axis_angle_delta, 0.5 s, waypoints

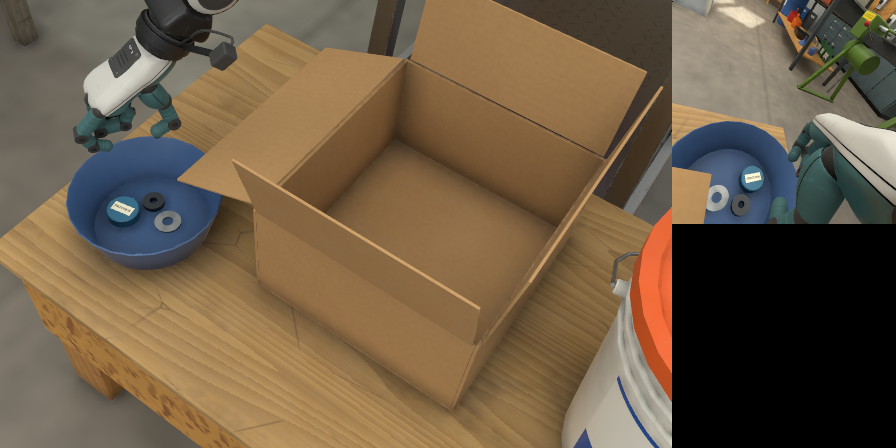R 852 -258 479, 0 0 -100, 87 -50 0, 29, tips 16 17 107, 16 78 108, 6 44 74, -10 40 66. Camera 1256 289 1197, -51 -32 -80, -58 81 5

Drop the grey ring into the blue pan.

position: 0.0 -1.4 5.5; rotation: 0.32 0.95 -0.05 0.3; gripper: 2.9; thumb: 0.0 0.0 0.0; index: 0.0 0.0 0.0; middle: 0.0 0.0 -0.1; ring: 0.0 0.0 0.0
